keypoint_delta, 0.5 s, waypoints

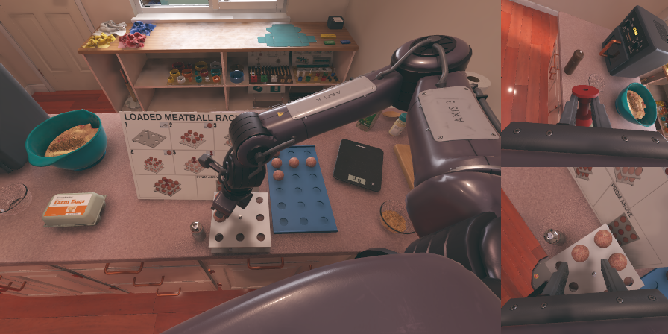R -65 544 283, -26 95 14, 46 0 89, 52. L -631 346 115, -63 67 39, 16 -38 91, 21. Base. Head -23 53. Camera 692, 0 80 60, 100 0 0

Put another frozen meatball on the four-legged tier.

R591495552497501514516501503 L501499501499505489503496509
